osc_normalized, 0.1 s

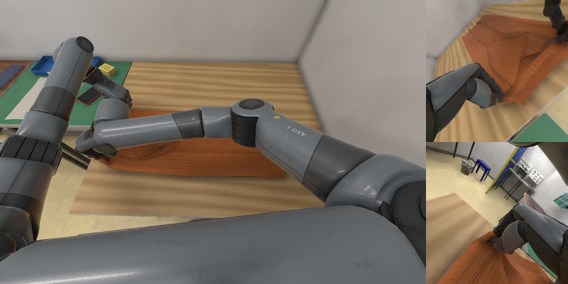R 401 352 46, -1 13 -99, 0 99 13, 0, tips 16 32 124, 24 47 124, 6 48 125, -13 47 121. L 610 318 43, 2 13 -99, 29 95 13, 0, tips 14 -41 122, 23 -45 123, 6 -51 125, -13 -47 121. Base. Camera 117 -7 564, 50 -5 -86, -10 -99 0

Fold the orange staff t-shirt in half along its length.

[0.002, 0.012, 0.000, 0.008, -0.001, -0.003, 1.00, 0.000, 0.000, 0.000, 0.000, 0.000, 0.000, 0.000, 0.000, 0.000, 0.000, 0.000, 0.000, 0.001, 0.008, -0.001, 0.008, -0.003, 0.001, 0.99, 0.000, 0.000, 0.000, 0.000, 0.000, 0.000, 0.000, 0.000, 0.000, 0.000, 0.000, 0.000, 0.000, 0.000, 0.000]
